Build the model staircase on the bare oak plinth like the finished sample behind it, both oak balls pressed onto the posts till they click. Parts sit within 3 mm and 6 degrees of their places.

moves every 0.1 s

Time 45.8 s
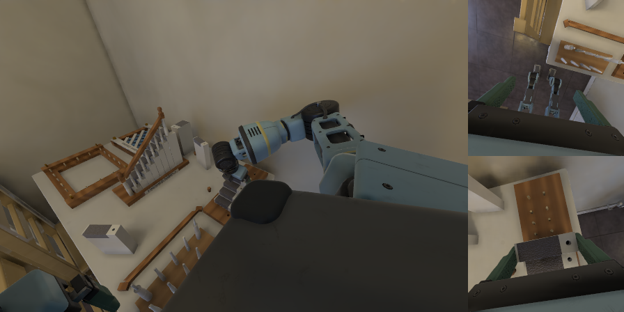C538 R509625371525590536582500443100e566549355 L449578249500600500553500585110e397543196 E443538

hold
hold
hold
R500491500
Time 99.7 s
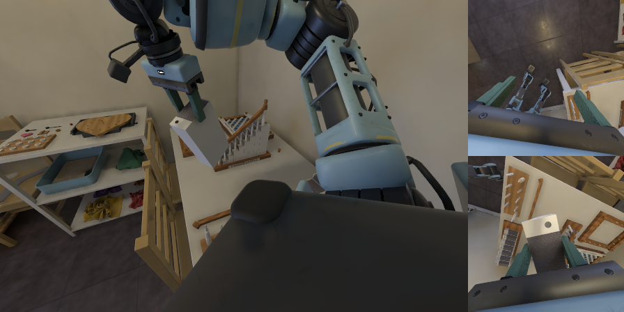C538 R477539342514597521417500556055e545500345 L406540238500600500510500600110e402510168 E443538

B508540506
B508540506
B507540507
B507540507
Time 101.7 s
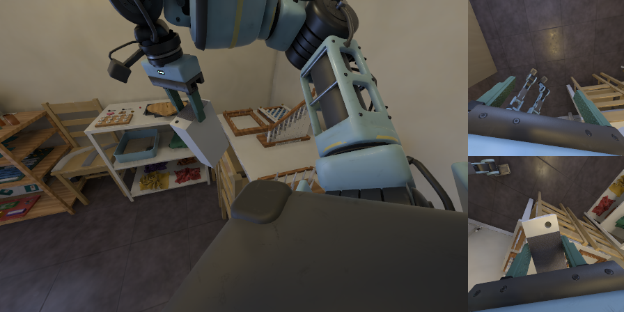C538 R477539342514597521417500556055e545500345 L406540238500600500510500600110e402510167 E443538

B505524504
B504522504
B504520504
B504519503
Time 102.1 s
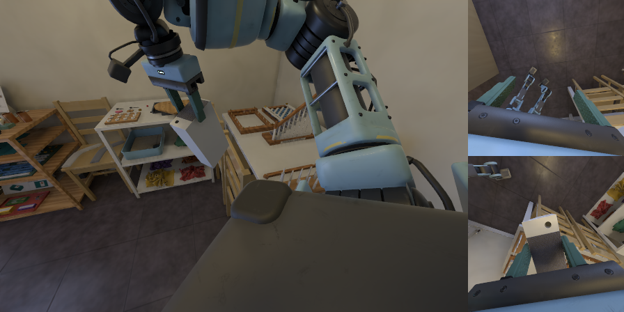C538 R477539342514597521417500556055e544500345 L406540238500600500510500600110e402510167 E443538

B503517503
B503515502
B503513502
B502512502
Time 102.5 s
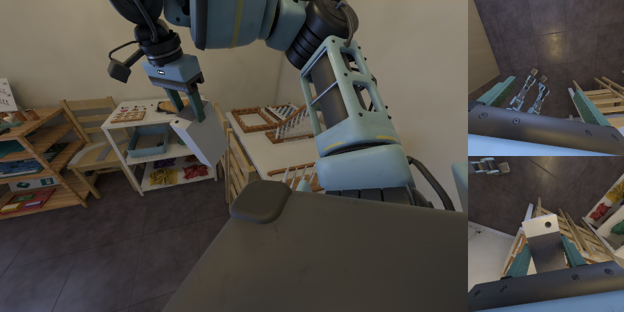C538 R477539342514597521417500556055e544500344 L406540238500600500510500600110e401510166 E443538

B502510502
B502507501
B501505501
B500503501
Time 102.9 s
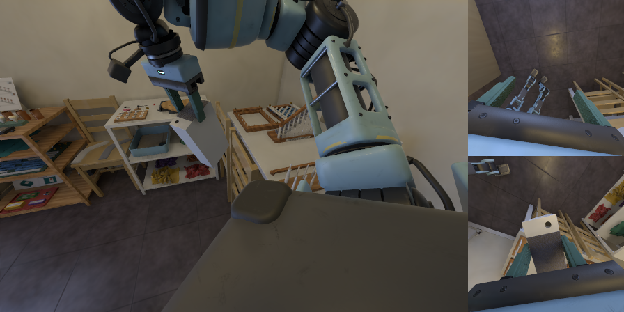C538 R477539342514597521417500556055e544500344 L406540238500600500510500600110e401510166 E443538

hold
B501499497
B501496493
B502492488
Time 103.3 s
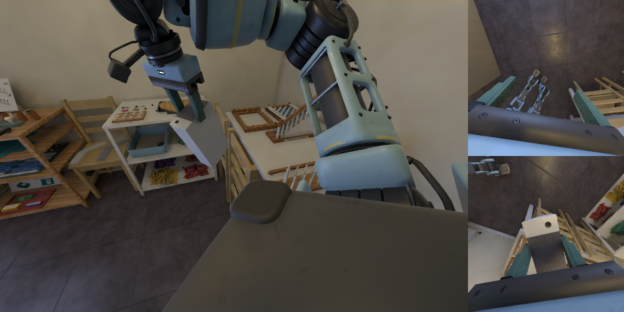C538 R477539342514597521417500556055e543500344 L406540238500600500510500600110e401510166 E443538

B503489483
B503485478
B504482473
B505479468
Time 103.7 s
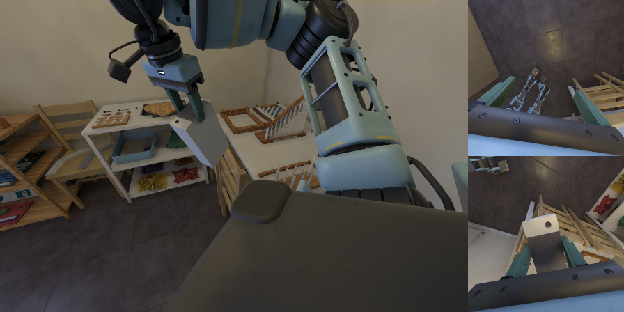C538 R477539342514597521417500556055e541500343 L406540238500600500510500600110e401510163 E443538

B505477464
B505474461
B506471457
B506469453
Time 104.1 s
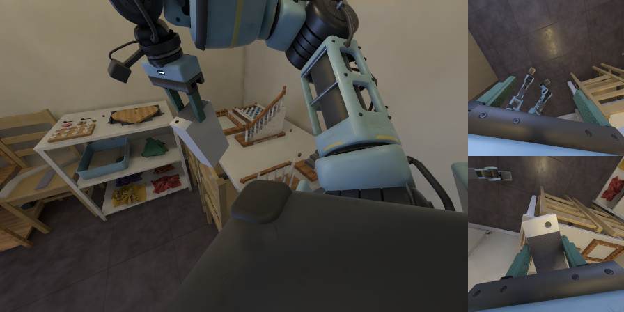C538 R477539342514597521417500556055e540500343 L406540238500600500510500600110e401510162 E443538

B507467450
B507465447
B507464445
B507463444
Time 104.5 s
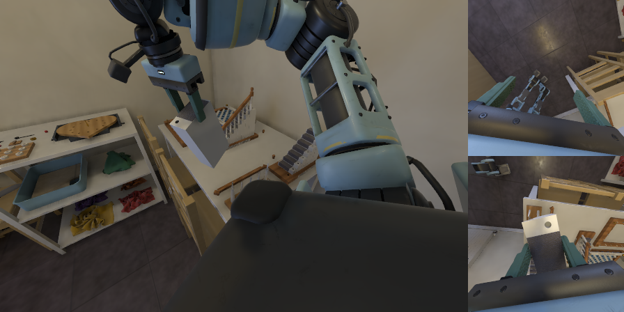C538 R477539342514597521417500556055e540500342 L406540238500600500510500600110e401510161 E443538

B507462443
B507461442
B507461441
B508461441
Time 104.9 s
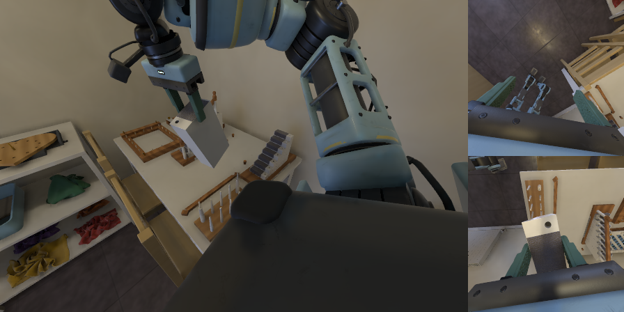C538 R477539342514597521417500556055e540500342 L406540238500600500510500600110e401510161 E443538

B508462442
B507462443
B507463444
B507464446
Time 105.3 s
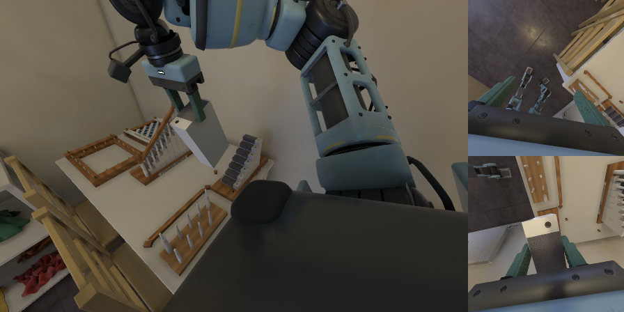C538 R477539342514597521417500556055e540500342 L406540238500600500510500600110e401510161 E443538

B507466449
B506468452
B506470454
B506472458
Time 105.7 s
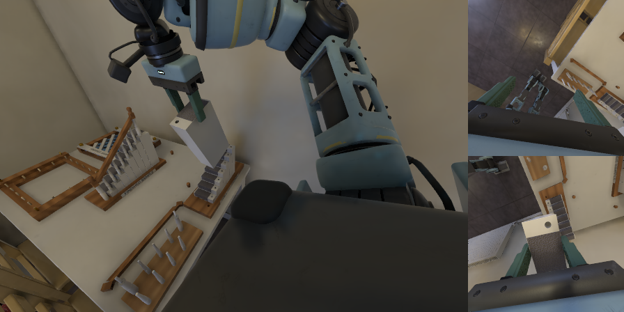C538 R477539342514597521417500556055e541500342 L406540238500600500510500600110e401510162 E443538

B505475462
B505478466
B504481470
B504484475
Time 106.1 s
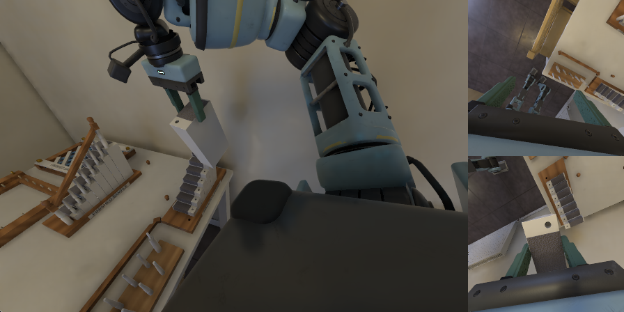C538 R477539342514597521417500556055e542500343 L406540238500600500510500600110e401510164 E443538

B503487480
B502490485
B501493491
B501497496
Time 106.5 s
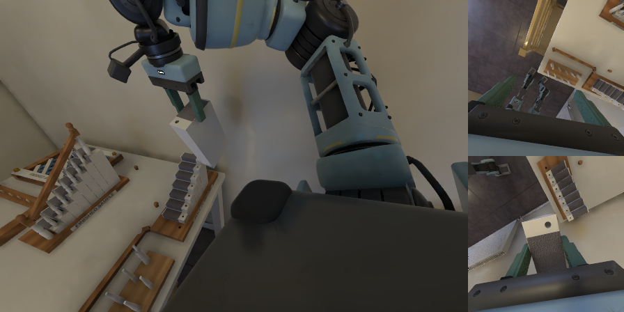C538 R477539342514597521417500556055e543500343 L406540238500600500510500600110e401510165 E443538

hold
hold
hold
hold
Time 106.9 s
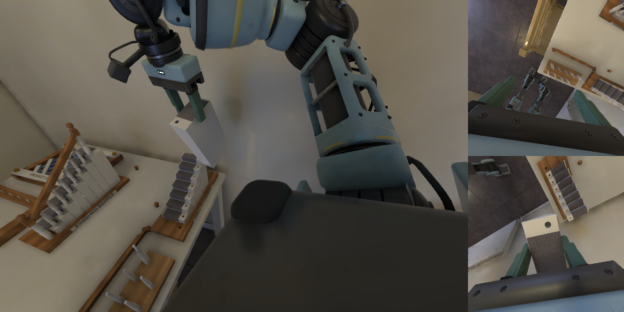C538 R477539342514597521417500556055e543500344 L406540238500600500510500600110e401510166 E443538

hold
E512500
E538500
E569500
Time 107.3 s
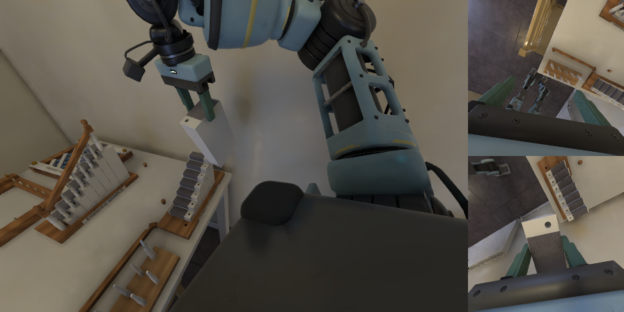C538 R487539343516597520422500563055e553500340 L407540246500600500518500598110e396510175 E448538

E590500
E591500
E570500
hold
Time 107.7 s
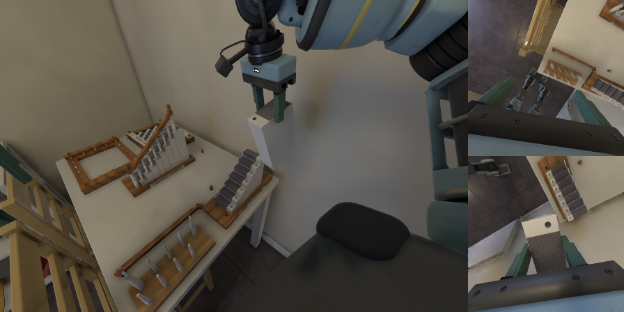C538 R528539341522597513449500586055e589500315 L420540278500600500551500586110e384510215 E469538

hold
hold
hold
hold
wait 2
